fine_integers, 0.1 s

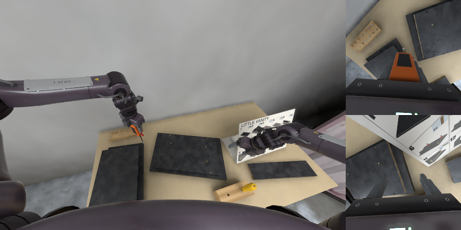R 406 -376 927, 17 25 -95, -33 -90 -30, 80. L 475 192 1049, 1 -1 -100, -49 -87 0, 42. Base. Head 0 50. Camera 133 -1 1571, 64 0 -77, 0 -100 0
40557,-37553,92710,-28060,5222,-1754,8031,47456,19164,104914,30377,-7900,146,4182,0,0,0,-15,8714

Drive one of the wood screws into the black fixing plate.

40536,-37560,92682,-28065,5221,-1743,8000,45574,14169,104759,30328,-7897,141,3181,3,5,3,-15,8714
